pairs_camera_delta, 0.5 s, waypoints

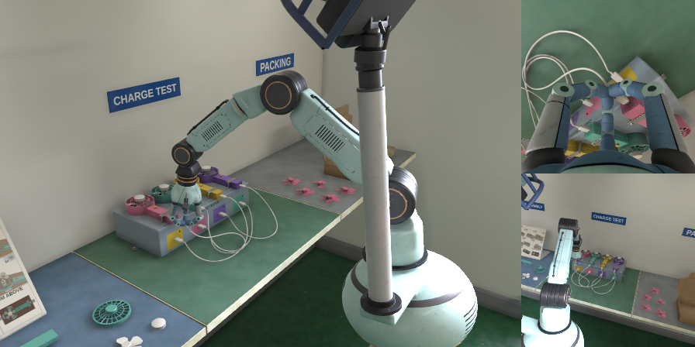R -238 160 1408, -10 90 43, -92 -25 30, 0, tips 0 -7 133, 8 4 134, -6 2 134. Base. Camera 796, -1 -92 -38

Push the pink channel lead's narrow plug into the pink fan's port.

position x=-3 y=+0 z=+2 grip=+19 thumb thumb_x=+0 thumb_y=+19 thumb_z=-17 index index_x=-26 index_y=-14 index_z=-28 middle middle_x=+25 middle_y=-14 middle_z=-28 | base forward=-1 left=+0 turn_left=+0.0
